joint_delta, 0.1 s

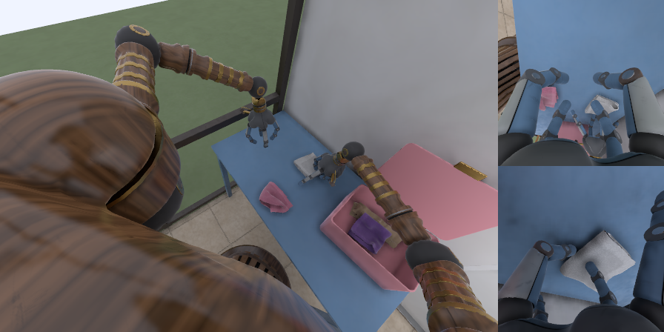R joints 25 48 -81 76 -129 74 162, 728 5 817, 9 22 -97, 40 89 24, 33, tips 0 -27 179, 145 0 158, 0 26 178, -145 0 159. L joints 58 93 -119 100 100 -56 -99, 644 337 959, -4 -20 -98, 70 69 -17, 70, tips 0 45 179, 44 0 179, 0 -44 179, -44 0 179. Torso joints 461. Base. Head 35 58. Camera 95 42 1687, 43 30 -85, 57 -82 0

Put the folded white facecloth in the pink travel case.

R498498500495499495498501t500500500i501500500m500500501r498500498 L500500500499500500500501t500500500i500500500m500500500r500500500 B500500500 E499500
